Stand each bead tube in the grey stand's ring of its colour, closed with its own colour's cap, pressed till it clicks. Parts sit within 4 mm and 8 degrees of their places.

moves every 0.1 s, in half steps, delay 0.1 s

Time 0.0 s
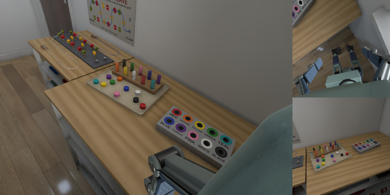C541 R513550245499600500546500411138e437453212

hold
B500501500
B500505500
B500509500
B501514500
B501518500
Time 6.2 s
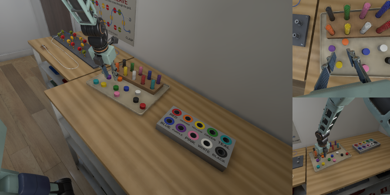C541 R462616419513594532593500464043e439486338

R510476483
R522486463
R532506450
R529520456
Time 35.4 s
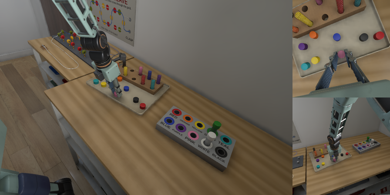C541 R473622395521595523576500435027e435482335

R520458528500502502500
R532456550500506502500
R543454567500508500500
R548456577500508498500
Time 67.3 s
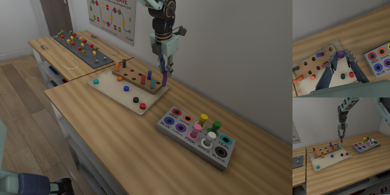C541 R529593401524595521565500424027e458488328

R525484394498514502500
R524488396500512502500
R526492396500512500500
R525496394500512500500
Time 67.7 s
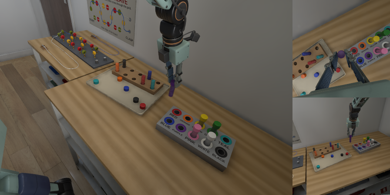C541 R535590378526595519558501418027e458479317

R526504396498510500500
R524510396498510500500
R520520413500508500500
R516530436500506500500
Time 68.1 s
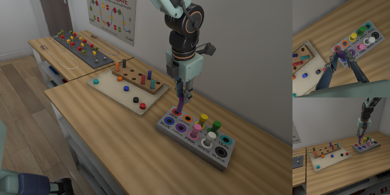C541 R540590355527595517551500414027e459474306

R509536461
R504534485
R502520498
R500508500
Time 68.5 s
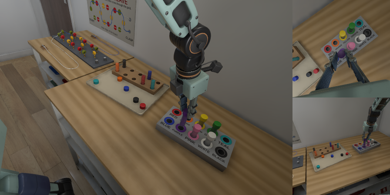C541 R543597346528595516549501413027e462475303

hold
hold
R498504500
R498510500
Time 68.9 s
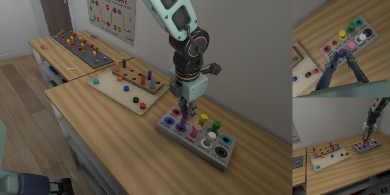C541 R543598346528595516549500413027e463475304

R500514500
R500518500
R500524500
R500532500
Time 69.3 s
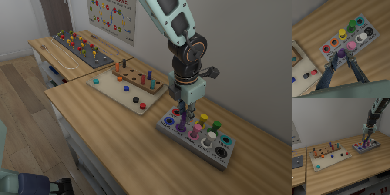C541 R542602346528595516549500413027e464476304

R500528500
R500522500
hold
hold
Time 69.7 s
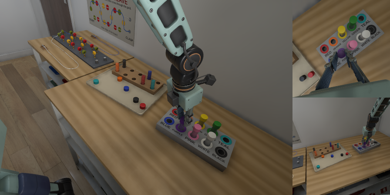C541 R543607346528595516549500413027e467479305

R500502500
hold
R500502500500500500515
hold
hold
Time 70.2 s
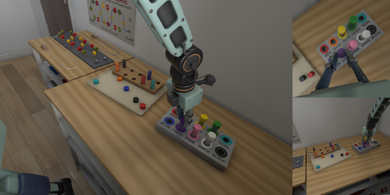C541 R542607345528595516549500413033e467479305

hold
R500496500
R500482500
R498466502
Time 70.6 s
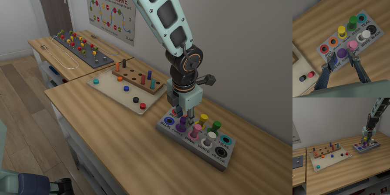C541 R542607345528595516549501413043e467479305

R489464509500496500500
R476472521500490500500
R456482540500480498500
R442490553502472498500
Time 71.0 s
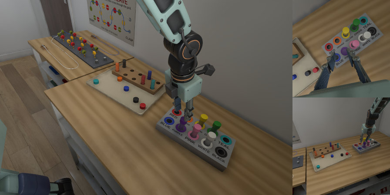C541 R539600349527595518553500415043e463476304

R438496556502466500500
R440502554502464500500
R444506551502462500500
R444508551502462500500
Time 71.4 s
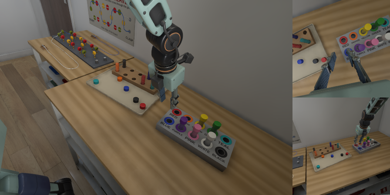C541 R525599361523594525573501432043e459473303

R446510549502462500500
R449512547502464500500
R448514549502462500500
R448518549502464498500
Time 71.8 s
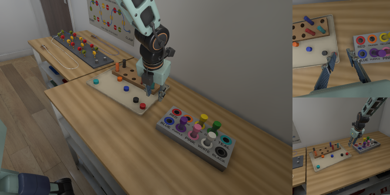C541 R514601371515594532589501455043e461474302

R446524551502464498500
R442532553502464500500
R448542551502466500500
R457550542502472500500
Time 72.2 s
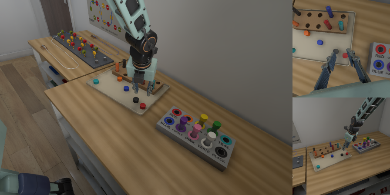C541 R502607382507593536598500481043e465477305

R473550525502484500500
R489540509502492500500
R498522500
hold
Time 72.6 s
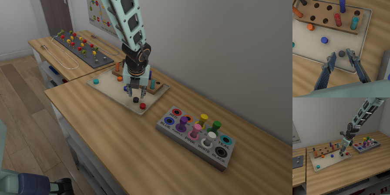C541 R497617387503593537600500492043e470484309

R500500500
hold
R502502500
R500512500
R500520502
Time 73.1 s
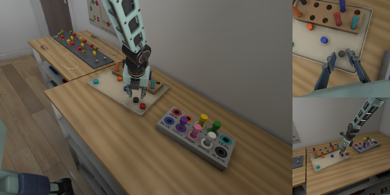C541 R497618387503593538600500492043e471485309

R500522502
R500520500
R500514500
R500508500
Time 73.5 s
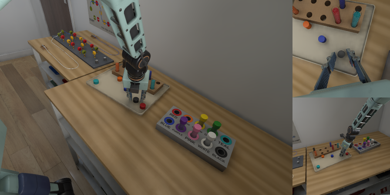C541 R497622387503593537600500492043e472488311

R500504500
hold
hold
R500500500500500500460
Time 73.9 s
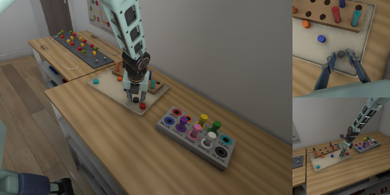C541 R497623387503593538600500492043e473488311

R500500500500500500460
R500500500500500500460
R500500500500500500466
hold
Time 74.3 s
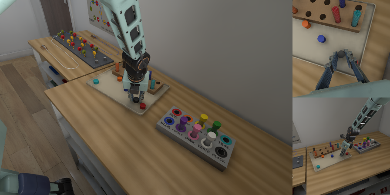C541 R497623387503593538600500492028e473488311

hold
R500496500
R500484500
R498470502
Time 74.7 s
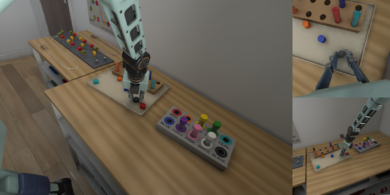C541 R497622387503593538600500492028e473488311

R494462515500502500500
R490462529500504502500
R482460553500508500500
R476458569500510500500
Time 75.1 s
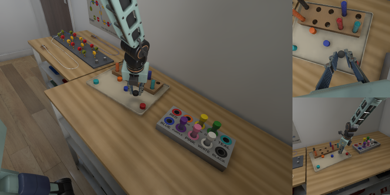C541 R495614391504593538599500490028e469484311

R472456584500514500500
R471458588500516500500
R471462590500516500500
R469464590500516500500
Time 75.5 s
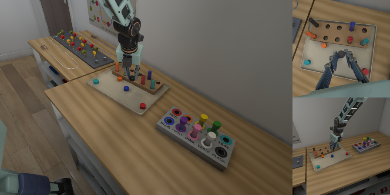C541 R489605410507593537598500479028e458482322

R469468590500518498500
R469470592502518498500
R469474592502518500500
R469478594502516500500e453542560
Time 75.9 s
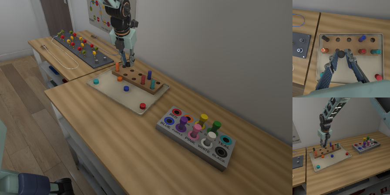C541 R483598429512593535594500467028e446486334

R469486594502514500500
R471494590502512498500
R477508573502510498500
R482520553502506500500
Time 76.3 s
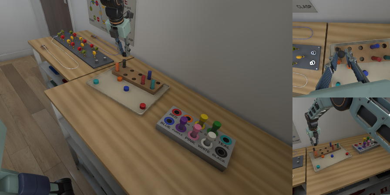C541 R476596449516593533590500457028e438498347

R491528529502504500500
R499528512
R500518502
hold
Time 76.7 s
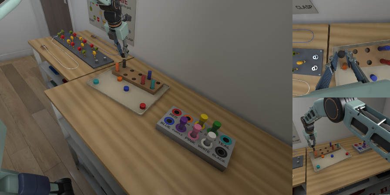C541 R474602455517593533589500455028e436507353

R500500500
hold
hold
R504502500
R508506499
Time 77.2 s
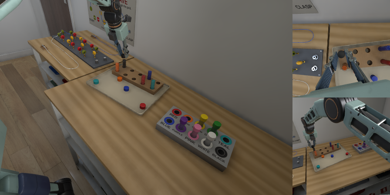C541 R474602455517593534589500455028e436507353

R506508499
R502508500
R500512500
R500516500
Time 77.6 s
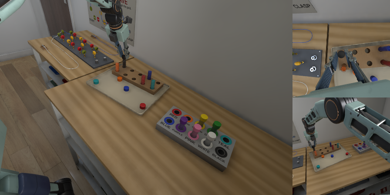C541 R475604455517593534589500455028e436508353

R500516500
R500516500
R500518500
R498518498
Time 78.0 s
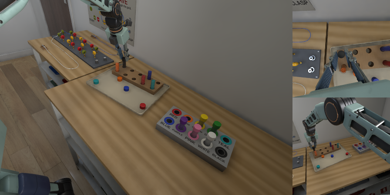C541 R475607455517593534589500455028e437510354

R498522496
R497528494
hold
hold
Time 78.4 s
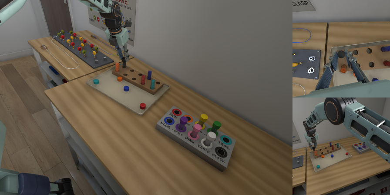C541 R475608455518592535589500455028e436510354

hold
R498528496
R500530496
hold
hold
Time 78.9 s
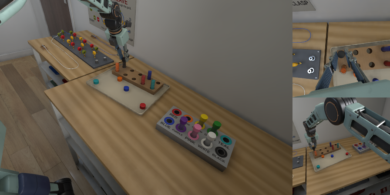C541 R475608455518592535589500455028e436510354

R497526494
hold
hold
R500518498
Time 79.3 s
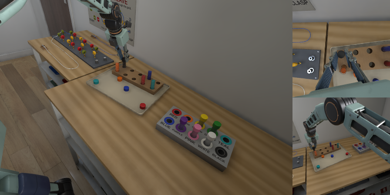C541 R475608455518592535589500455028e436510354

R500506500
R500486500
R500460500
R507436491500502500500
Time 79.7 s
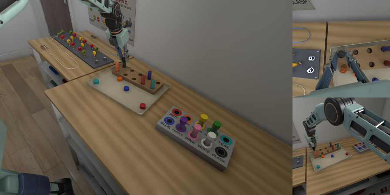C541 R475608455517593534589500455028e437510354

R515434478500504500500
R531440458500506500500
R547446438500508500500
R557452422500510500500
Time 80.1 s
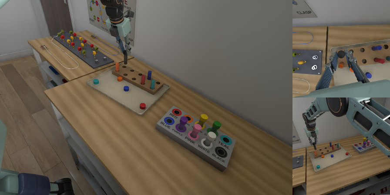C541 R479594450518592533588500452028e437500349

R560460418498512502500
R560470416498514502500
R562474416498514500500
R562476416498514500500
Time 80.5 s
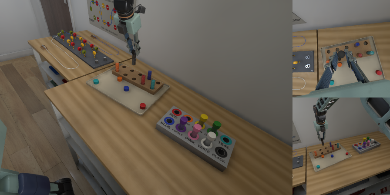C541 R492585433521592532583501445028e440487338

R564480414498516500500
R564484414500516500500
R562484414500516500500
R562486414498518500500
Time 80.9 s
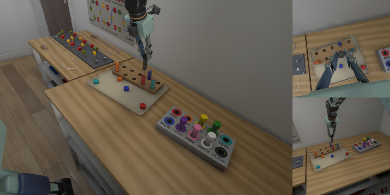C541 R506581414524592530576501436028e443478328

R564488414498518500500
R566490413498518500500
R566492413500518500500
R564492414500518498500
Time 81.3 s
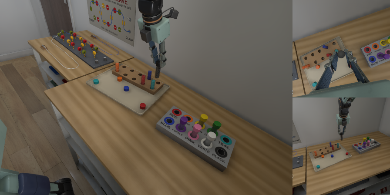C541 R520578395528593526567500426028e446474319

R564494412500518498500
R566496411500518500500
R564498414498518500500
R566500411498518500500
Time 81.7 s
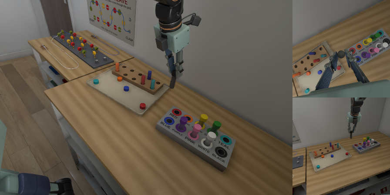C541 R534577376531592522557501418028e450472312

R566500411500516500500
R566502411500516500500
R566506411500516498500
R564508414500514498500
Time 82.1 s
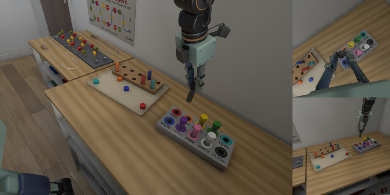C541 R548577357534593518546501411028e456472307

R564510414500514498500e532514484
R566516413500514500500e536518483
R562522416500512500500e540522479
R560530418500512498500
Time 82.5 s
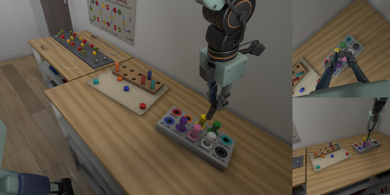C541 R562579338536592514536500407028e463475303

R554540427500510498500
R538552449500506498500
R521560471500504498500
R507556491
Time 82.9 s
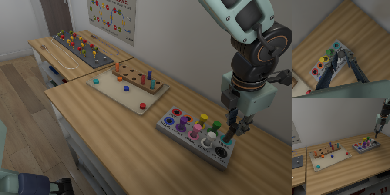C541 R574588323537592512530500405028e472481298

R500546500
R500530500
hold
hold
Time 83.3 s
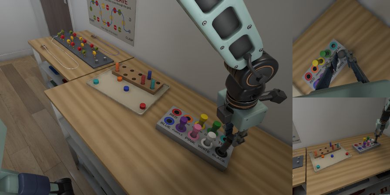C541 R575598322537592511529500404028e476485299

hold
hold
R500504500
R500510500
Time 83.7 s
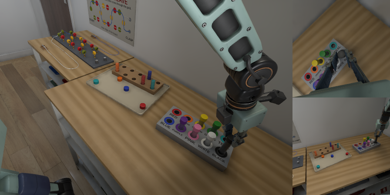C541 R575598322537592511529500404028e476486299

R502514500
R500518500
R500524502
R500530500
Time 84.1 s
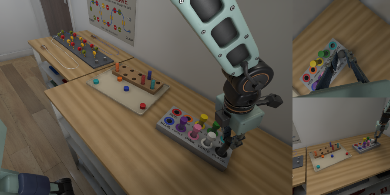C541 R575602322537592511529500404028e477487299

R500528500
R500520500
R500512500
hold
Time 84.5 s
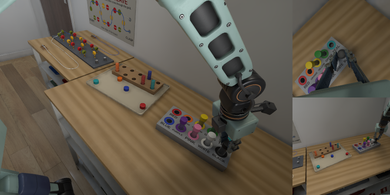C541 R575607322538592511529500404028e479490299

R498502500500500502500
hold
hold
R500502502500500500515
